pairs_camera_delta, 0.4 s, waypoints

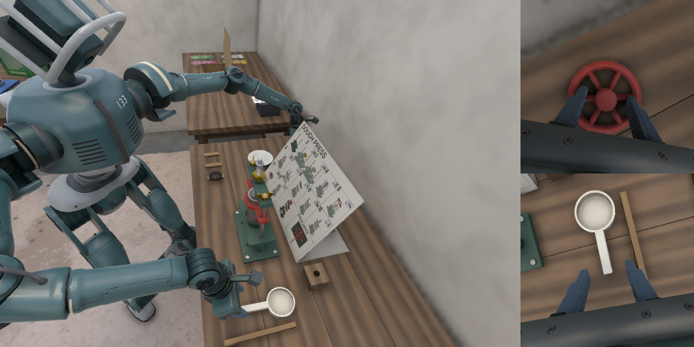R -49 318 627, 31 65 69, 20 67 -72, 51. L 209 -126 1238, 27 81 52, -42 59 -69, 56. Base. Camera 749, 5 -74 -67

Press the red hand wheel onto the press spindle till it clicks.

R: position x=+0 y=+0 z=+0 | L: position x=+0 y=+0 z=+0 grip=-52
